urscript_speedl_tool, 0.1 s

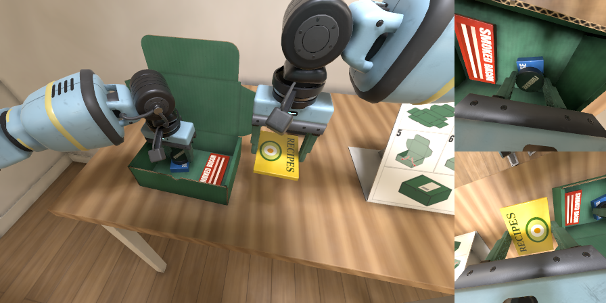R 99 276 256, 0 100 1, -97 0 23, 79. L -131 400 354, 4 99 16, -97 0 24, 52. Base. Head 1 47. Camera 1298, 0 74 68, 100 0 0

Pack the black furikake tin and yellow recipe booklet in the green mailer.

speedl(in_tool([0.000, 0.000, 0.000, 0.00, 0.00, 0.00]), a=5) # right
rq_move(80) # right
speedl(in_tool([0.000, 0.000, 0.004, 0.00, 0.00, 0.00]), a=5) # left
rq_move(101) # left
set_base([0.000, 0.000, 0.00])
set_head([0.00, 0.00])
